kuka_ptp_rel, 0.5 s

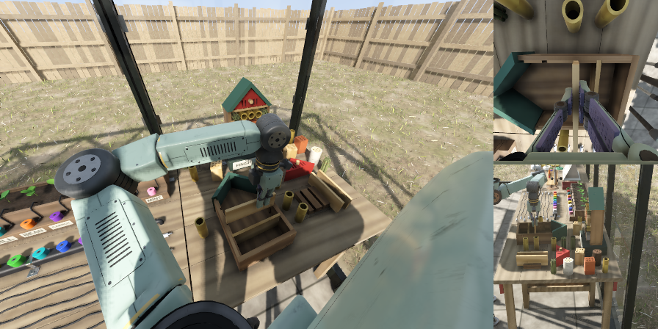R joints -13 103 75 124 70 97 -13, 463 -287 126, 1 4 -100, -98 19 0, 8. Torso joints 583. Base. Camera 224 -50 562, 61 -45 -65, -59 -80 0

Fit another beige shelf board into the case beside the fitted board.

PTP_REL {A1 -1.34, A2 -1.33, A3 0.48, A4 1.64, A5 1.79, A6 -1.74, A7 0.07}
GRIP(5.4)
